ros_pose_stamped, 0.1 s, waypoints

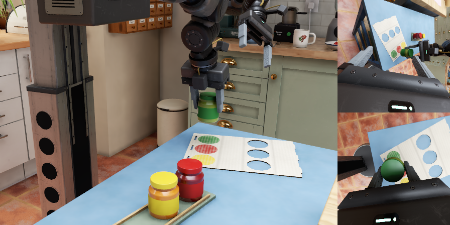R 419 -99 110, 3 34 -94, 99 -11 0, 54. L 503 94 224, 16 -71 -69, -53 -65 55, 110. Base. Camera 655 -999 396, -34 89 -31, 93 36 1
right_pose: {position: {x: 0.4192, y: -0.0989, z: 0.1104}, orientation: {x: -0.733, y: -0.658, z: -0.127, w: 0.118}}
right_gripper: {position: 0.0544}
left_pose: {position: {x: 0.5030, y: 0.0944, z: 0.2236}, orientation: {x: 0.891, y: -0.225, z: 0.177, w: 0.352}}
left_gripper: {position: 0.1100}
base: {forward: 0.0000, left: 0.0000, turn_left: 0.000}

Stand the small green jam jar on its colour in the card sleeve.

right_pose: {position: {x: 0.4194, y: -0.0740, z: 0.0684}, orientation: {x: -0.734, y: -0.656, z: -0.129, w: 0.117}}
right_gripper: {position: 0.0420}
left_pose: {position: {x: 0.5028, y: 0.0941, z: 0.2237}, orientation: {x: 0.891, y: -0.225, z: 0.177, w: 0.352}}
base: {forward: 0.0001, left: 0.0000, turn_left: 0.001}
